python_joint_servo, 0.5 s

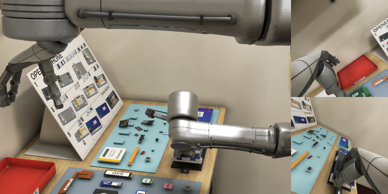R joints -10 -1 -15 106 -43 -101 106, 393 -325 39, 13 -6 -99, -15 -99 3, 0, tips 18 39 122, 19 64 124, 7 47 77, -11 43 69. L joints 89 32 -83 85 -123 70 -100, 673 -25 310, 0 0 -100, -100 0 0, 104, tips 9 10 133, 25 -112 135, 6 -113 135, -11 -113 131. Torso joints 882. Base. Camera 195 876 736, 22 -89 -39, -97 -23 -2
right.servo_j([-0.175, -0.021, -0.267, 1.843, -0.758, -1.771, 1.857])
right.gripper.move(0.000)
right.move_thumb(0.018, 0.039, 0.122)
right.move_index(0.019, 0.064, 0.124)
right.move_middle(0.007, 0.047, 0.077)
right.move_ring(-0.011, 0.043, 0.069)
left.servo_j([1.551, 0.556, -1.448, 1.481, -2.143, 1.229, -1.754])
left.gripper.move(0.104)
left.move_thumb(0.009, 0.010, 0.133)
left.move_index(0.025, -0.112, 0.135)
left.move_middle(0.006, -0.113, 0.135)
left.move_ring(-0.011, -0.113, 0.131)
torso.move(0.882)
base.move(0.000, 0.000, 0.000)

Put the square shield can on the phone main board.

right.servo_j([-0.175, -0.022, -0.266, 1.859, -0.761, -1.782, 1.845])
right.gripper.move(0.005)
right.move_thumb(0.017, 0.035, 0.122)
right.move_index(0.019, 0.065, 0.124)
